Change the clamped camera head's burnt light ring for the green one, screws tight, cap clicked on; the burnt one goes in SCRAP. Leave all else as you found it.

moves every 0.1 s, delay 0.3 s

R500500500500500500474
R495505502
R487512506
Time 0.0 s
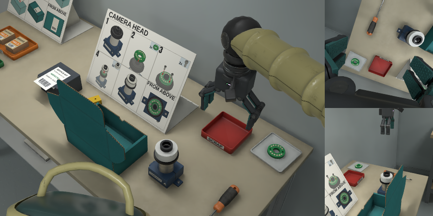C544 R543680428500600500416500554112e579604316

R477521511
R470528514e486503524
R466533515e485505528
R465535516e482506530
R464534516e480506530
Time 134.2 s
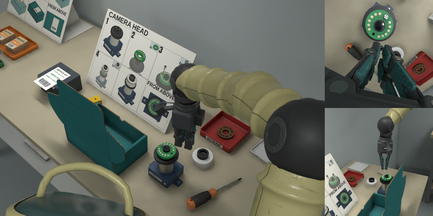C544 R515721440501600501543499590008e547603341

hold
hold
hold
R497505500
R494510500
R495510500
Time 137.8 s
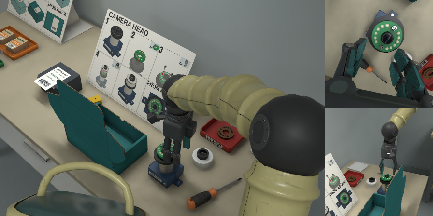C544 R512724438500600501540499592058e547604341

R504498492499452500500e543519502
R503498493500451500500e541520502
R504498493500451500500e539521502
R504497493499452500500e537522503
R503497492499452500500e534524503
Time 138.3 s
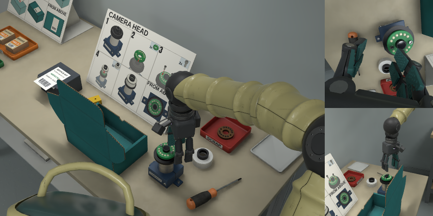C544 R514721434500600500457500590058e570613341

R503498492499451500500e532524503
R504498492499451500500e530524503
R504498493499451500500e528524503
R503499493497452500500e523525506
R504499493494453499500e516523510
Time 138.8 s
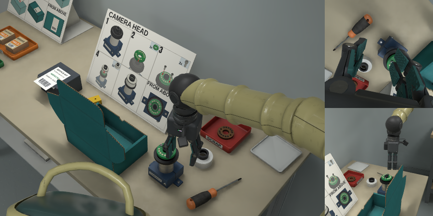C544 R517720430500600500402500521058e589625342

R504501493491454496500e506519515
R504504493489456492500e495513519
R503507493488458488500e486507522
R504510494489459485500e480502522
R504513494491460483500e477497518
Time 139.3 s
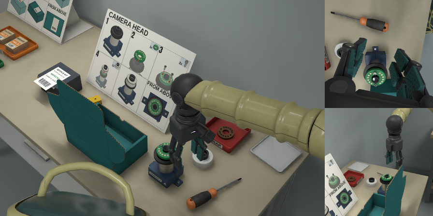C544 R519719426506599492422500438058e595636348

R504513494494461481500e476493514
R504513494497461480500e478490509
R505514495499460480500e481488504
R505516495502461479500e482487501
R505517494506464478500e480486500
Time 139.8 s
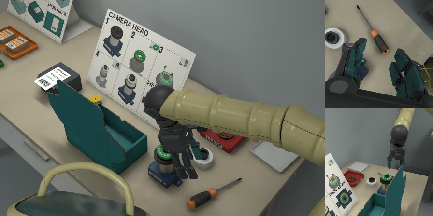C544 R522725423542590494486500401058e585635357

R505520493509472476500e471485505
R506523492513480474500e456487516
R506524492515488473500e442493527
R506524491516495473500e432504536
R505522491515499476500e433512537
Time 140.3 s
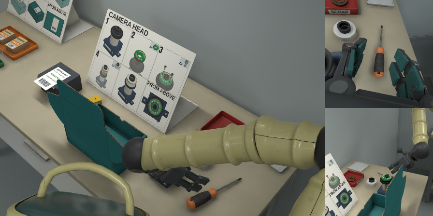C544 R525735420568565536547500412058e571628360

R504517493512500482500e446515530
R503510495508500488500
hold
R500501499
hold
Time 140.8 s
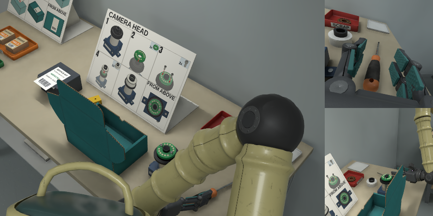C544 R527746416582522552554500416058e542633376

hold
R503506503500501500500
R506512505500502500500
R506514505
R503512504e501511508
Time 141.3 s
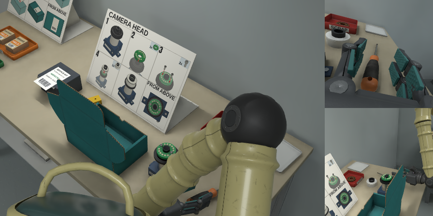C544 R527746416583519552553500415058e541634377

R501510502
R501509500
R500505500
hold
R500500500
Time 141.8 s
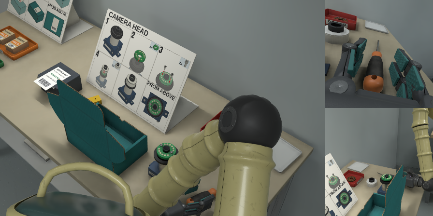C544 R530753418584519551552500414058e541639381

hold
R500500500501501500460
R500500500501501500460
R500500500500500500460
hold
hold
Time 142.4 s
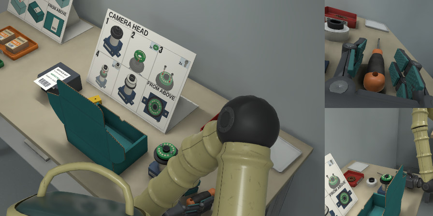C544 R530754418584519550551500414058e540640381

hold
R500500500500500500460
R500500500500500500490
R500498500500500500490
R500489500500500500490
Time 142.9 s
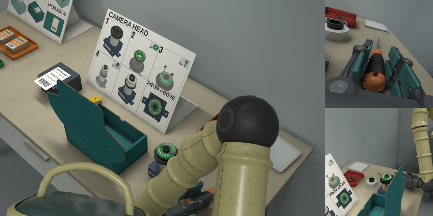C544 R530754418584519551551500414032e540639381

R499478500e507483487
R498469501499500502500e513477480
R497465503498500503500e516473475
R494458505496501505500e521470468
R491453507495501508500e521467462
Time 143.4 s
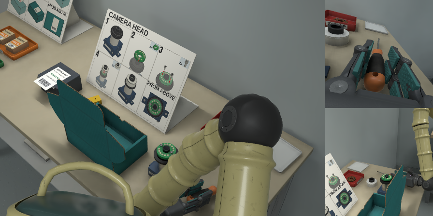C544 R529748418584520551552500414032e543633376

R489450509494501510500e511458453
R486450511493500513500e512464454
R481452514491500516500e527479462
R481455517489501519500e536493473
R479457519488501521500e535502483
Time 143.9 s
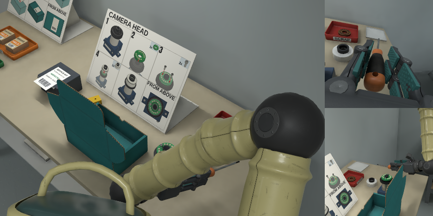C544 R525724422581536547550499414032e552615355

R475457520488501522500e531507491
R473457521487501523500e526511499
R474459521486501524500e521515506
R473464522486501525500e517520514
R471469523486502527500e513525522
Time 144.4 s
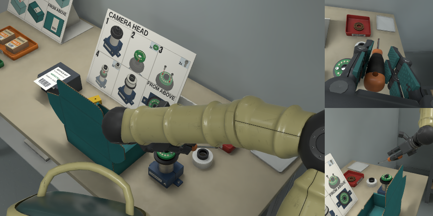C544 R513699431561572534549500413032e569615346

R470479524485502527500e510530528
R471488522485501526500e507533531
R477496518489501521500e505530527
R484500513492501515500
R491501506496501508500
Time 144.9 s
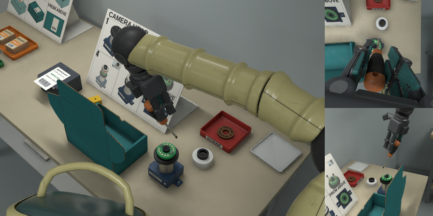C544 R498682443519598510547499412032e575628358

hold
R499501500500500501500
hold
R502501500500501500500
R509504500500506500500
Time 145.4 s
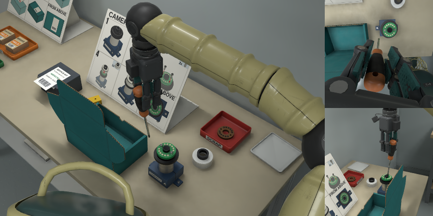C544 R492682447501600500546500411032e576634363

R516508499500511500500
R521513500500513500500
R519514500500512500500
R510512500500507500500
R503510499
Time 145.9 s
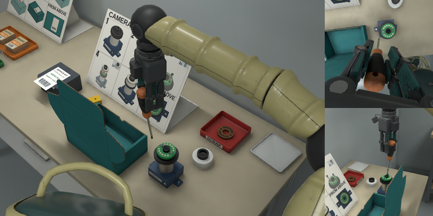C544 R497685447500600500537500407032e579634360

R500509500e502505503
R500507500e502505504
R500504500
hold
hold
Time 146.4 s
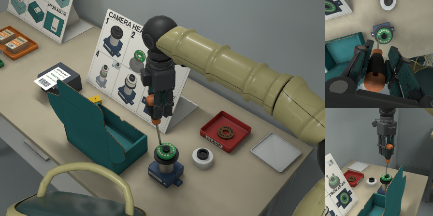C544 R501691447500600500528500404032e582636360

R500503501499523500500
R500503501499546500500e486480491
R499503500500555499500e483476488
R500503500500556499500
R501503500499557499500e478475487
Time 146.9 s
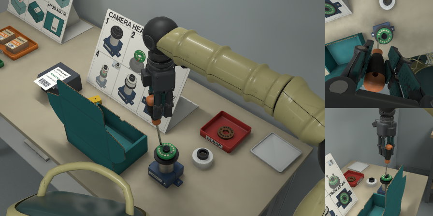C544 R501691447499600500506500400032e580631358

R501503500499557499500
R500503500499556499500e474475488
R500503500499556499500
R501503500499556499500e468476487
R500503500499556499500
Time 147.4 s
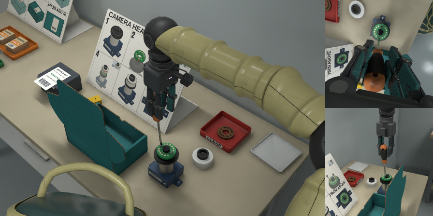C544 R501691447499600501417499444032e569618350

R501503500499557499500e463478487
R500503499499556499500
R500503499499556499500e459480488
R500503499499556499500
R500503500499556499500e454485490
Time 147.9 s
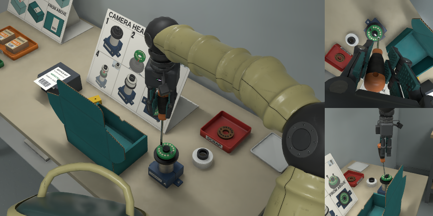C544 R501691448498600501410498544032e551606342

R500503500499556499500
R500503499499556499500
R500502499500553499500e452492492
R499499499500533499500e475496495
R499495500500509499500e503500500
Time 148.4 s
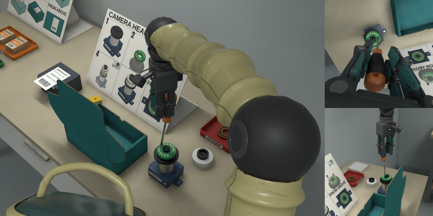C544 R502691447499600500492499600032e527598336

R500494500500482500500e531504505
R500497500500463501500e543507508
R500500501499452501500
R499500501499445500500e546515513
R499499500500441500500
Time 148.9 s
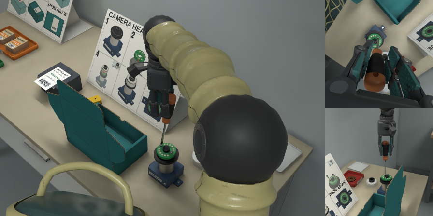C544 R501689447500600501511499599032e532598336

R500500500500440501500e545520515
R499500500499444501500
R499500500499450500500
R498500500500454500500
R499499499500451500500
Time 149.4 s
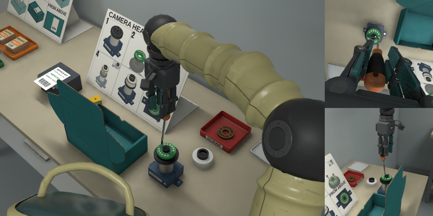C544 R501689447499600500420499559032e555607343

R499500499500445500500
R499501500500441500500e529526516
R499500500500440500500
R500500500499442501500e525528517
R499500499499442501500
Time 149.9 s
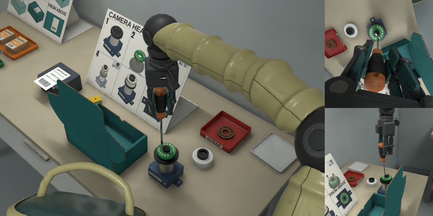C544 R501689447500600500405500467032e569618350

R499500499500443500500e519528515
R499500499500443500500
R499500499500443500500e515526514
R500500500500445500500
R500500500500446500500e512525513
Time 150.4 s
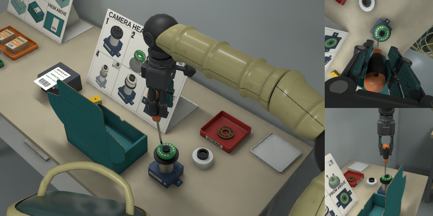C544 R501689447500600500485500401032e580633358

R499500499500446501500
R500500499499448500500e509524512
R500500500499456500500
R499500501500468500500
R499500500500483500500
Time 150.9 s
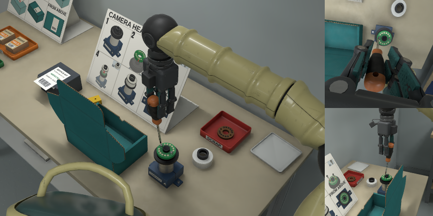C544 R501689447500600500577500436032e586646365

hold
hold
R501501499
R502502498
R502505498e504505500
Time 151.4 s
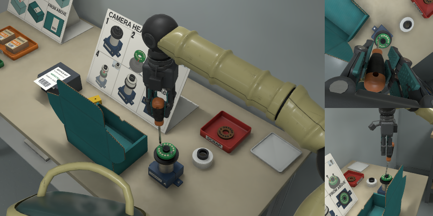C544 R501689447500600500596500471032e587649367

R501507499e503506502
R500505500
hold
hold
R499503500500523500500
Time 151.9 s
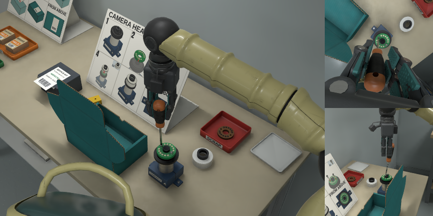C544 R502691446500600500595500470032e588650367

R499503499500545500500e494482491
R499503499500554499500
R500503500499555499500e490477489
R500503500499555499500
R500503499499556498500e486475489
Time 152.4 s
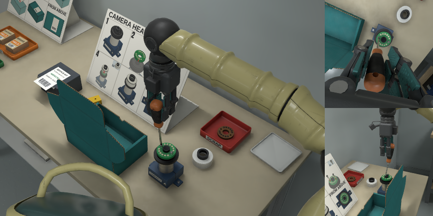C544 R501691446499600501568501426032e586643363

R500503499499557498500
R500504499498557499500e481474489
R500504500498558499500e479474489
R500504500498559499500e476474489
R500504500498559499500e474474488
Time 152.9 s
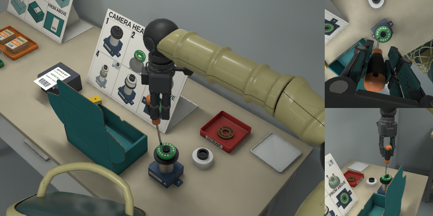C544 R501691446499600501471501404032e580630356

R500504500498558499500e472474488
R500504500498558499500e469473488
R500504500498559499500e467474487
R500504500499558499500e465475487
R501504501499557499500e462477487
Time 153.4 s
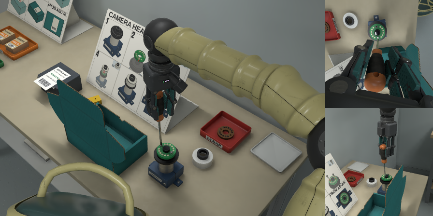C544 R501691447499600501402499480032e567616348

R501504501499558499500e459478487
R501504501499559499500e456480488
R501504500499559499500e454481488
R502504500499558499500e452484489
R502504500499558499500e450487490
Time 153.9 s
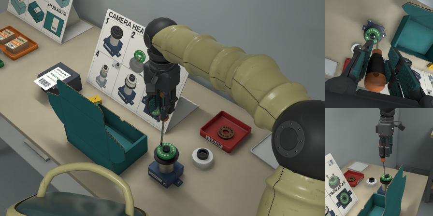C544 R501691447499600501436498577032e548604341

R501503500499557499500e450490491
R501500500499541499500
R500496500500518500500e491498497
R500495500500487500500e519502502
R500496499500459500500e540507507
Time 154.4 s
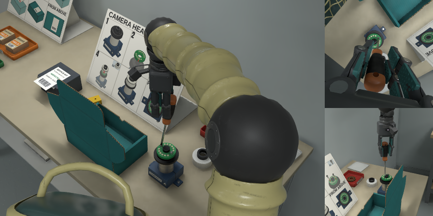C544 R501691447500600500527500596032e525597336

R499499500500444500500e548512511
R498500500499441501500
R498499499499440501500e546518514
R499500499500440500500e544520515
R499500499500441500500
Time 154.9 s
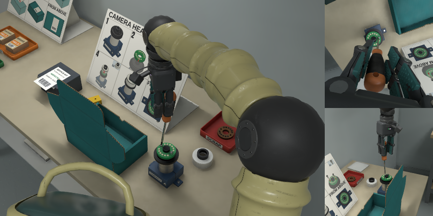C544 R501690447500600500459500591032e543602339

R499500498499441500500e537524516
R498500498499440500500
R500500499500440501500e533528516
R500500499500441501500
R500500499500443500500e526528516
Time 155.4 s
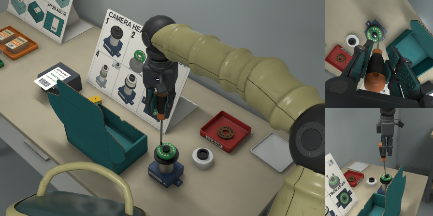C544 R501690446500600500400500502032e564614347

R500500499500443500500
R500500499499443500500e521527516
R500500499499443500500
R500500500500443500500e517528515
R500500500500443501500
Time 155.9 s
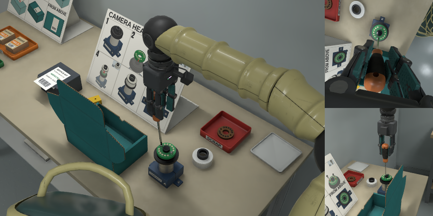C544 R501689446500600500451500413032e578628355

R501500500500444501500e513526513
R500500500500445500500e510525513
R500500500500446500500
R500500501500448500500e507523512
R500500501500455500500
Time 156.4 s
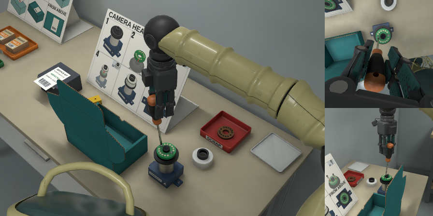C544 R502689446500600500552500414032e586643363

R500500501500465500500e503515509
R499499500500480500500
R499500500500493500500
hold
hold
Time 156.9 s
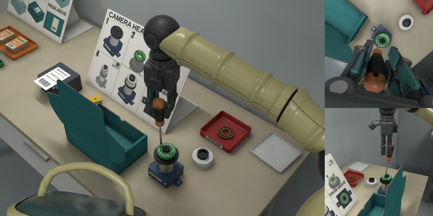C544 R502689447500600500595500468032e588651367

R500505500
R501509500
R501507500
R500503500
hold
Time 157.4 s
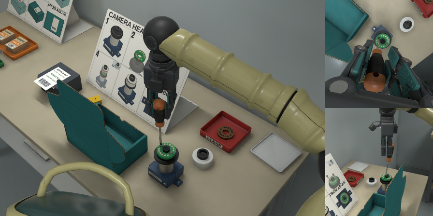C544 R502691447500600500596500470032e589652367

hold
R500503500500523500500e498494497
R500503499500546500500
R500503499500554499500e493478489
R500503499499555498500
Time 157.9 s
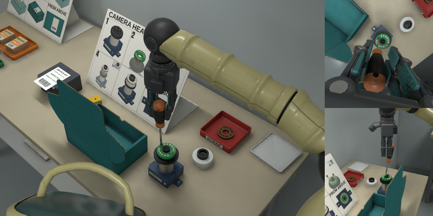C544 R502691447500600500591500458032e589651367

R500503500499555499500e489476490
R500504499499556499500
R501504499498557499500e485475489
R500504499498558498500e483475489
R500504500498558499500e481474489
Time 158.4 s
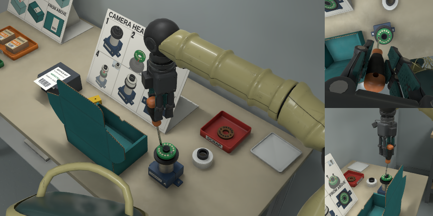C544 R501691446499600501513501401032e585638360

R500504500498558499500e479473488
R500504500498558499500e477473488
R500504500498558499500e474473487
R500504500499558499500e472473487
R500504500499558498500e469474487
